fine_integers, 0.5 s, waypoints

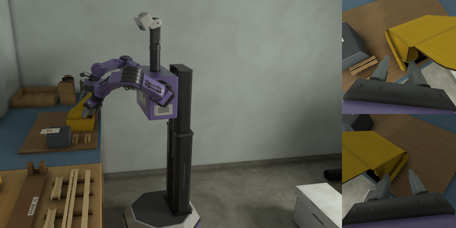R 449 -204 138, 47 35 -81, 60 -80 0, 48. L 452 24 125, 43 -40 -81, -69 -72 0, 48. Base. Camera 522 1765 741, -29 -89 -34, -95 30 2
44914,-20364,13750,-26751,-8854,-8626,4824,45206,2353,12477,25879,-10420,8416,4825,0,0,0

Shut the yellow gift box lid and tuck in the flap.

44755,-16488,23224,-25650,-11161,-7882,2042,47486,4727,12766,25180,-11423,8158,4825,-53,0,1
